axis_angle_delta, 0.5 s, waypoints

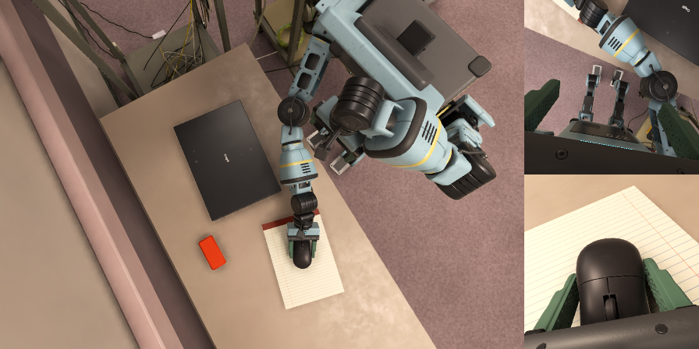R 635 263 28, 54 66 -52, 77 -64 0, 68. L 429 48 502, 0 0 -100, 0 -100 0, 110. Camera 692 103 1225, -11 -13 -98, -76 65 0

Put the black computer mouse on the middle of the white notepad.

right position: 0.0 -0.1 -0.1; rotation: -0.76 0.65 0.00 1.0; gripper: 9.2
left position: 0.1 0.1 0.0; rotation: -0.80 0.52 -0.30 0.1
